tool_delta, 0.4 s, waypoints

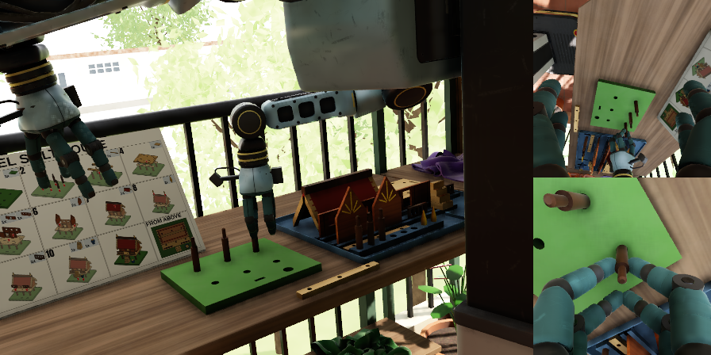R -43 337 989, 2 100 0, 6 0 100, 7, tips 19 -12 130, 19 12 131, -19 6 128, -19 -5 128. L -289 141 717, 14 98 16, -73 0 68, 112, tips 19 66 131, 19 -66 131, -19 -66 131, -19 66 131. Base. Camera 398, -2 23 97, 99 11 0

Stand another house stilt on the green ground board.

R500500500500500500512t500494500i500506500m500506501r500494501 L499500500500500499499i500501500m500501500r500501500 B500500500
